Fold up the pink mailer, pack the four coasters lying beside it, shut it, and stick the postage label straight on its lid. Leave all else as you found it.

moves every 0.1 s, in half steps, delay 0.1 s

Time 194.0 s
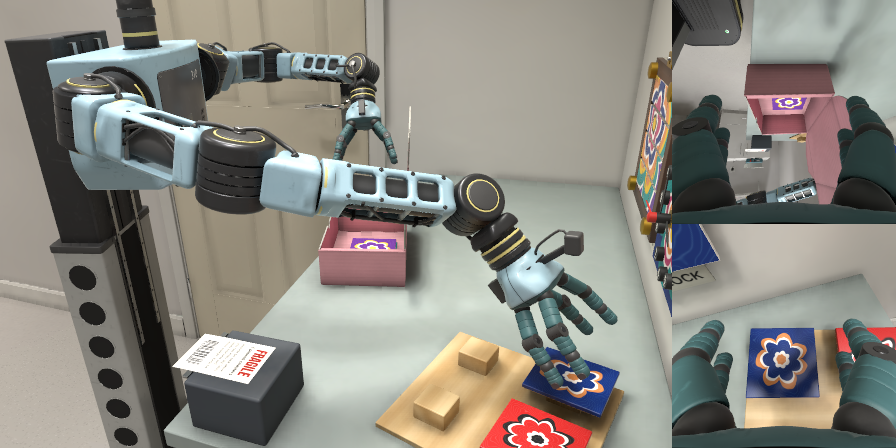C524 R571603387556570455438500422112t519436631i519563631m481564631r481436631e465546408 L511587549498582442599495490112t519566631i519434631m481434631r481566631e448541623

R500544500t500504501i500494502m500493502r500507502
R496536500t500501500i500499500m500499500r500501500
R496522500m500501500r500499500
Ri500502499m500503499
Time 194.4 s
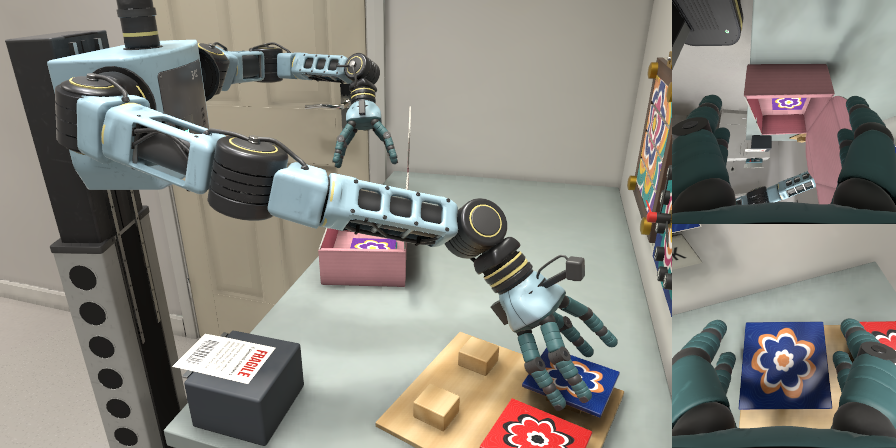C524 R572611386556570455438500422107t519438632i519561632m481560632r481440632e467551413 L511587549498582442599495490112t519566631i519434631m481434631r481566631e448541623

hold
R496500500t500503500i500497500m500498500r500503500
Rt500504501i500495501m500495501r500505501
Rt500502500i500498500m500497500r500503500
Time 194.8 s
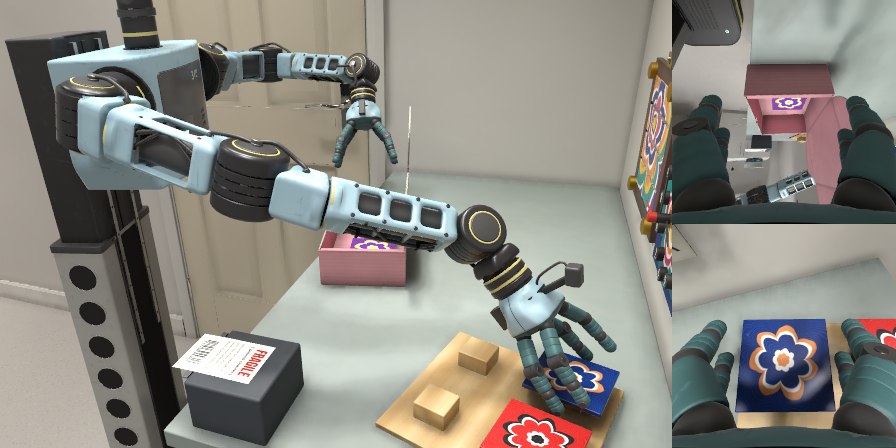C524 R572612387556569455438500422106t519439631i519561632m481561631r481439632e467551414 L511587549498582442599495490112t519566631i519434631m481434631r481566631e448541623

Rt500503501i500495501m500495501r500505501
Rt500503499i500498499m500498499r500502499
Rt500499500i500501500m500501500r500499500
Rt500503501i500495501m500494501r500505501
Rt500501499i500499499m500499499r500501499
Rt500504501i500495501m500495501r500506501
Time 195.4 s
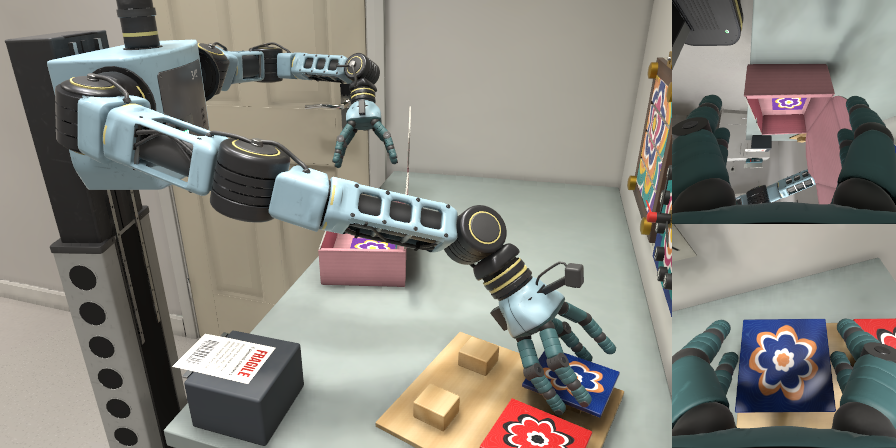C524 R572612387556569455438500422100t519442632i519557632m481557632r481443632e467551414 L511587549498582442599495490112t519566631i519434631m481434631r481566631e448541623

Rt500507501i500490502m500489502r500511502
Ri500490502m500490502r500510502
Rt500508501i500488502m500486502r500514502
Ri500490500m500485501r500515501
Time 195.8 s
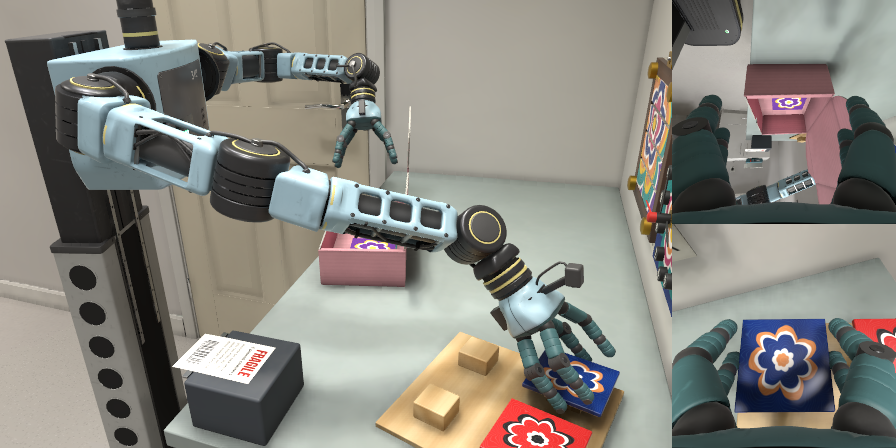C524 R572612387556569455438500422084t519449633i519549634m481554632r481446632e467551414 L511587549498582442599495490112t519566631i519434631m481434631r481566631e448541623

Rt500504500i500493500
hold
hold
Rt500497500i500505500m500491502r500509502
Rt500499500i500501500m500487502r500513502
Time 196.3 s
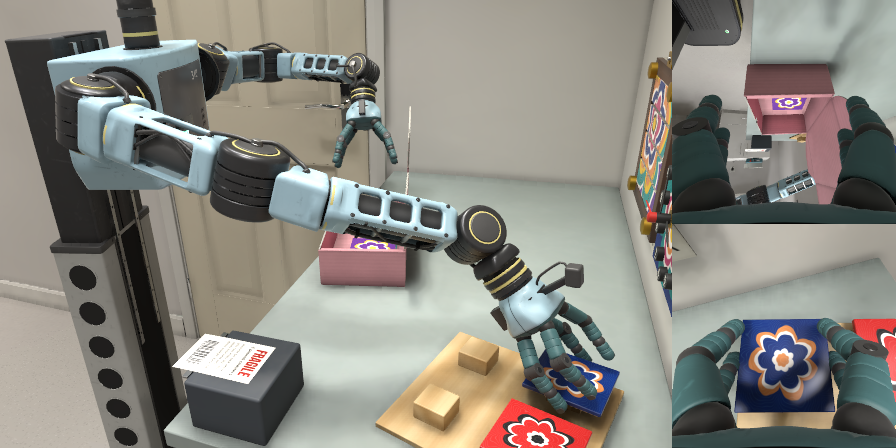C524 R572612387556569455438500422072t519454633i519541634m481554632r481447632e467551414 L511587549498582442599495490112t519566631i519434631m481434631r481566631e448541623

Ri500499500m500485502r500514502
Rt500502500r500515501
hold
hold
hold
hold
hold
hold
hold
hold
hold
hold
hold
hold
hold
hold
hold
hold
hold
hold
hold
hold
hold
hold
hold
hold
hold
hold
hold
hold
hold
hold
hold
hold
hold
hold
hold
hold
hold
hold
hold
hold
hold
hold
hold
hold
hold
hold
Rt500497500i500504500m500490501r500510501
Rt500499500i500501500m500487501r500513501
Ri500499500m500485501r500514501
Rt500501500r500515502
Rt500501500
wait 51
R496476500
R494454504
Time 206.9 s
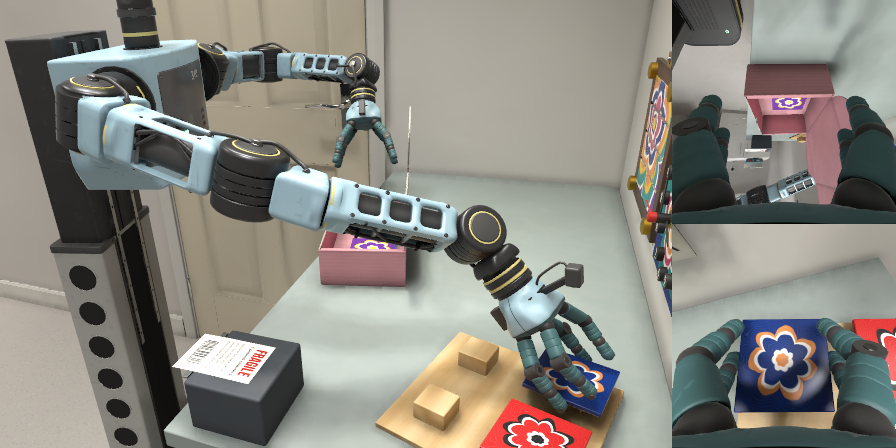C524 R572612387556569455438500422069t519454633i519539634m481553632r481447632e467551414 L511587549498582442599495490112t519566631i519434631m481434631r481566631e448541623

R481432513
R464424526
R443420538502498500500e455448423
R430422549
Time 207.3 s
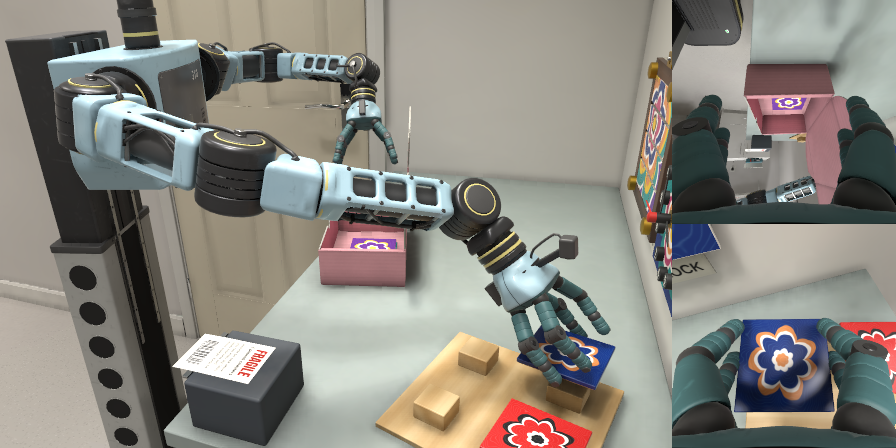C524 R569602389557569455438500422069t519454633i519539634m481553632r481447633e465546406 L511587549498582442599495490112t519566631i519434631m481434631r481566631e448541623

R416432558502492504500
R407448566503488508500
R399466573505480512500
R392480579507476517500
